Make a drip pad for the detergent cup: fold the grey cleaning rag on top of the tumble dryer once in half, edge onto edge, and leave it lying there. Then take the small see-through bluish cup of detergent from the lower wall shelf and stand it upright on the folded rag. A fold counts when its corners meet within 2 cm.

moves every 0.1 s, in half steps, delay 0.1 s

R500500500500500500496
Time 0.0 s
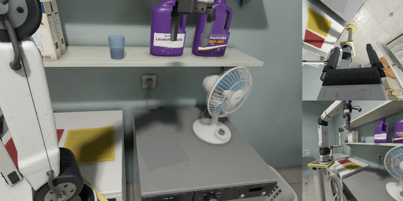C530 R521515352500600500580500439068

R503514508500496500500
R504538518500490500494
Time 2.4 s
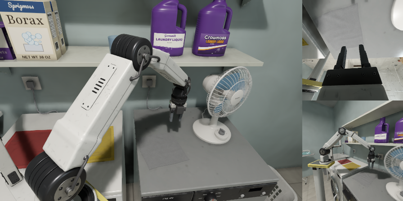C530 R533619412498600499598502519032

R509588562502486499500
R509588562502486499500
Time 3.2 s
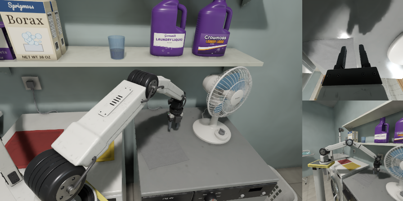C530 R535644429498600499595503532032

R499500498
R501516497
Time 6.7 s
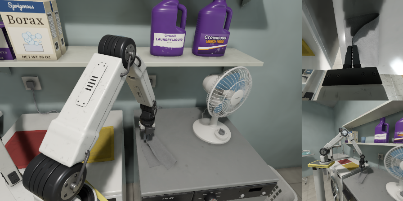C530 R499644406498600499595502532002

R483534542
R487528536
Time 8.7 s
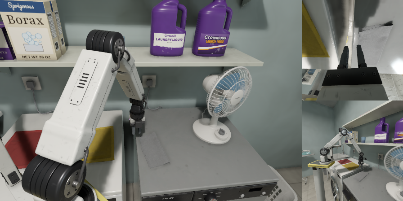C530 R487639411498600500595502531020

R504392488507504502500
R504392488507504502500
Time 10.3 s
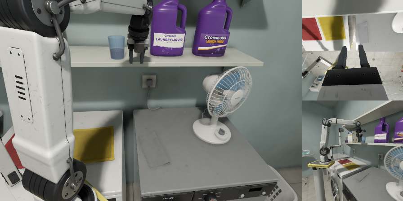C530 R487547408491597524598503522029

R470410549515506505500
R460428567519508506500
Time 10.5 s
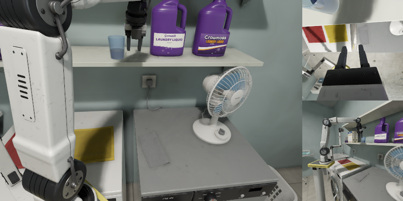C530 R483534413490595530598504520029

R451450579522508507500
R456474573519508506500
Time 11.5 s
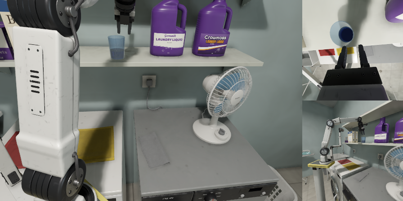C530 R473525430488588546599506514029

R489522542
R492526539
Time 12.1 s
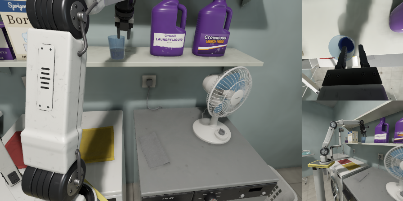C530 R471532440488588546599506514029

R498518507
R499508503
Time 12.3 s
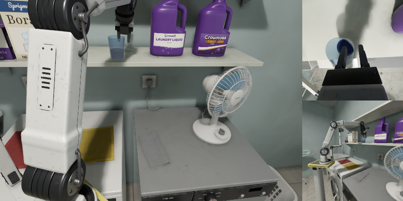C530 R471536441488588546599506514029

hold
R500500500500500500496
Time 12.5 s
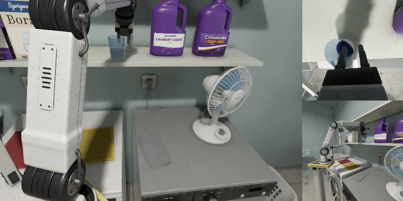C530 R471537442488588546599506514029

hold
R500500500500500500496
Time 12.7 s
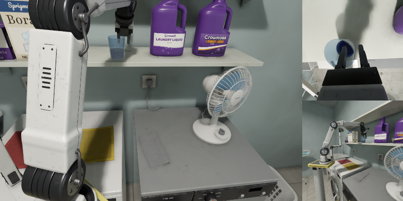C530 R471537442488588546599506514029

hold
R500500500500500500496
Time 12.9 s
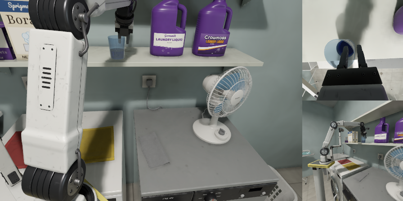C530 R471537442488588546599506514022

hold
R502500499500500500496
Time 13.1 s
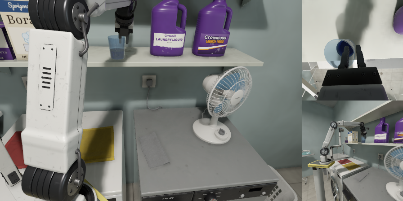C530 R471537442488588546599506514017

hold
R500500500500500500496
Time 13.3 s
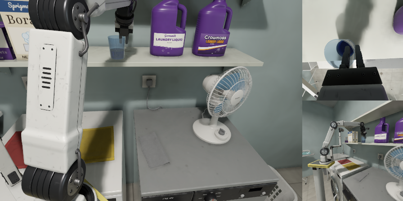C530 R471537442488588546599506514013

hold
R498500501500500500497
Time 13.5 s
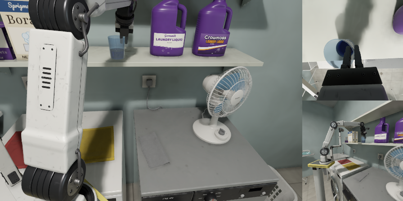C530 R471537442488588546599506514009

R500500500
R499498498
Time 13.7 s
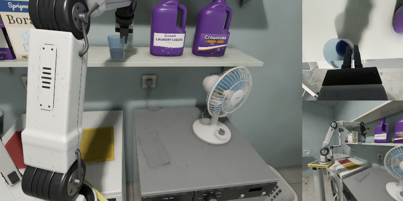C530 R471537442488588546599506514007

R501490496
R501480491
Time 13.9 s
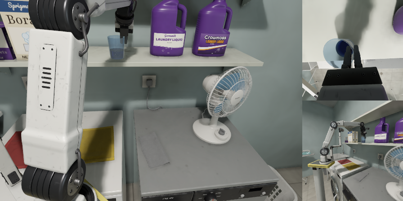C530 R471537442488588546599506514007

R503476490
R501478491
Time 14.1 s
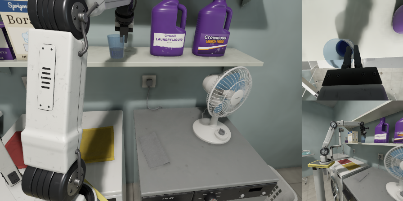C530 R471535441488588546599506514007

R500486494
hold
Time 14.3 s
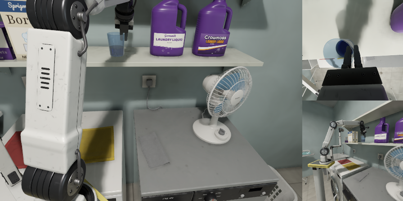C530 R471533440488588546599506514007

hold
hold
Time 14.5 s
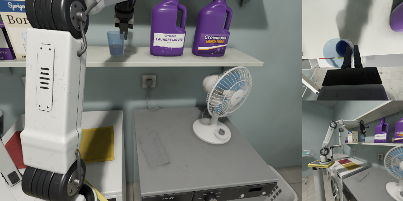C530 R471532440488588546599506514007

R512500479
R525500455
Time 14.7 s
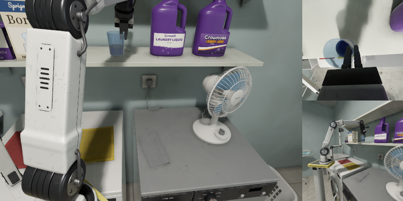C530 R471532440488588546599506514007

R537496430
R546496414
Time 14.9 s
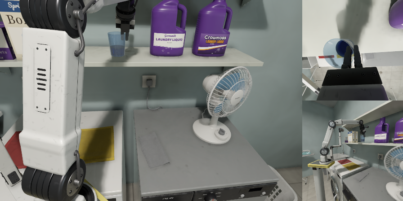C530 R472532437488588546599506514007

R551500404
R553512405
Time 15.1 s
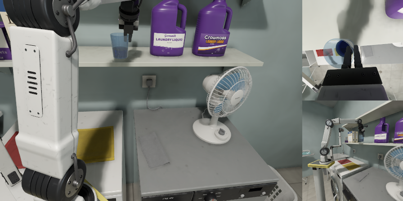C530 R477532429488588546599506514007

R553534416
R551560433
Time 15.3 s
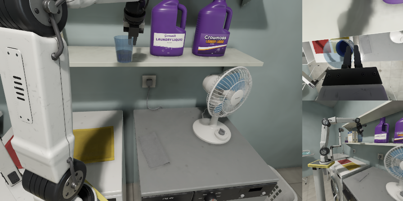C530 R483533416488588546599506514007

R544584457
R538598476
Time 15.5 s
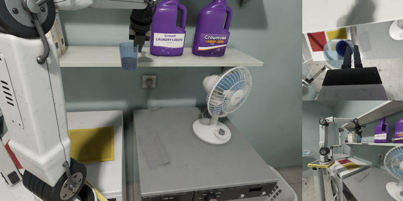C530 R489539409488588546599506514007

R534606488
R533608492
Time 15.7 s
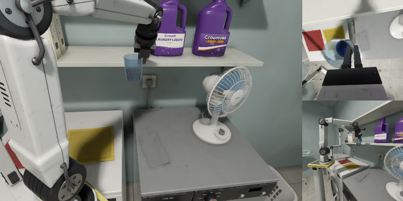C530 R493549406488588546599506514007

R532608493
R532606493
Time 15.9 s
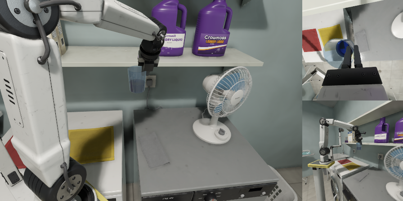C530 R495558405488588546599506514007

R531606491
R533606491
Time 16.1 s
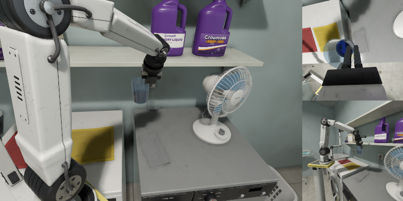C530 R499569405488588546599506514007

R533606492
R533606492
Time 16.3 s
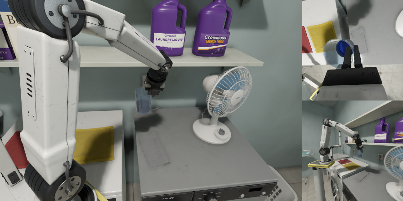C530 R502580404488588546599506514007

R531606491
R531606491
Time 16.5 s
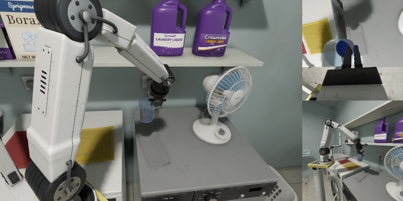C530 R507594403488588546599506514007

R532606493
R528602494
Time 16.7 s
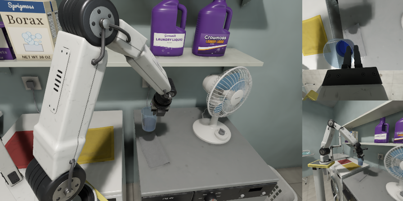C530 R510606402488588546599506514007

R521592495
R513582495
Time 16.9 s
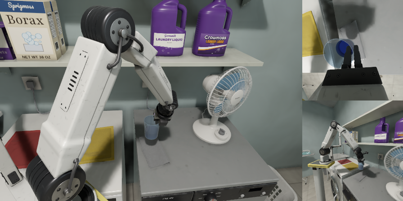C530 R512614402488588546599506514007

R506570498
R502560499
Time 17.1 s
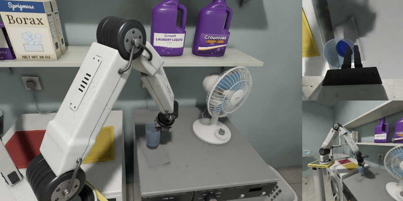C530 R514624401488588546599506514007

R500544500
R500530500
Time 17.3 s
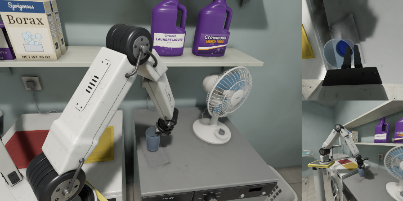C530 R515632401488588546599506514007

R500514500
hold
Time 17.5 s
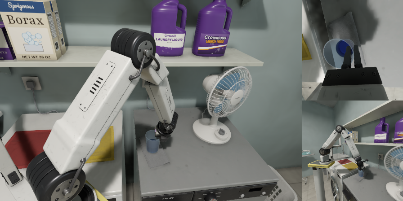C530 R515636401488588546599506514007

hold
R497500499500500500522
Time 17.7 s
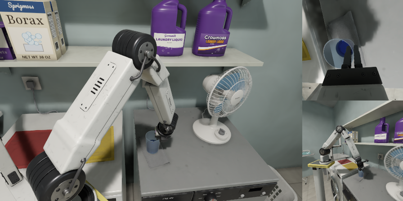C530 R515636401488588546599506514007

hold
R500500500
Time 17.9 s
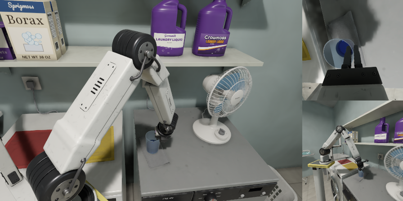C530 R515636401488588546599506514007

hold
R499498498
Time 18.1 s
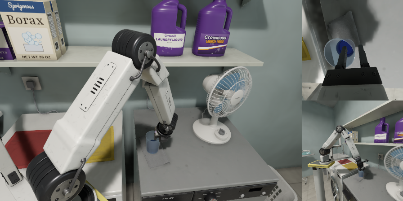C530 R515636401488588546599506514029

R500482494
R504462486500500500503
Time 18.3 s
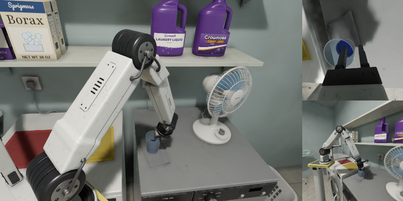C530 R515636401488588546599506514029

R505448477
R505442471500500500513
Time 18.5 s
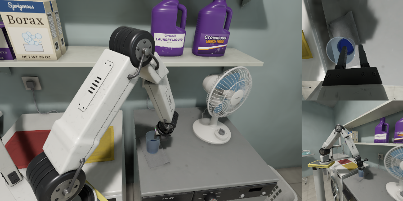C530 R515633399488588546599506514031

R505436460
R507434453500500500507
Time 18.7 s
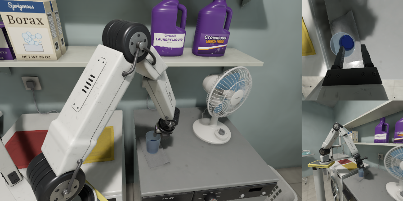C530 R515627396488588546599506514044

R506444458
R504460469
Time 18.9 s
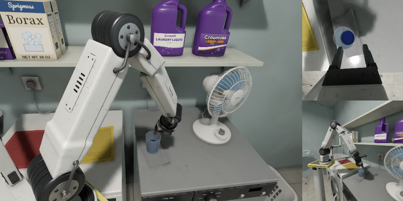C530 R516619392488588546599506514051

R502478482
hold
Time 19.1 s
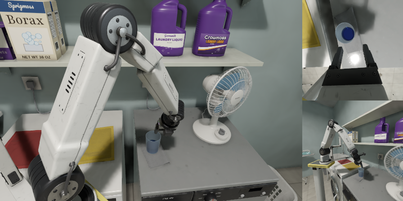C530 R516615388488588546599506514051

hold
hold
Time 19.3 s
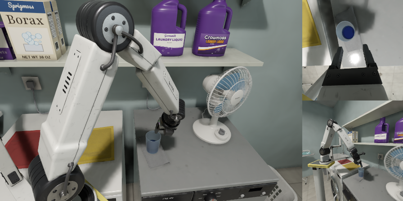C530 R517614387488588546599506514051

hold
hold
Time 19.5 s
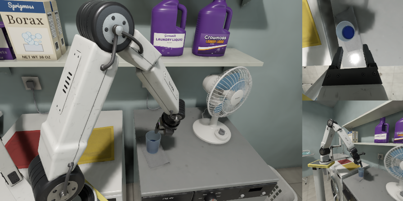C530 R517614387488588546599506514051

hold
hold
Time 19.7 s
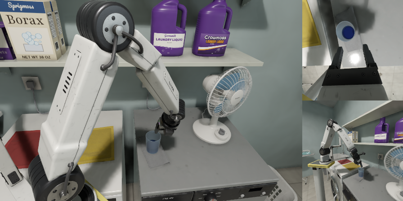C530 R517614387488588546599506514051

hold
hold
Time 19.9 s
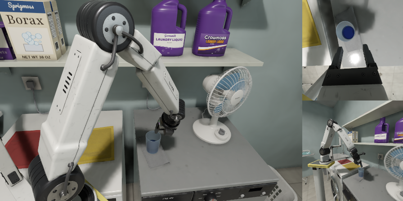C530 R517614387488588546599506514051

done
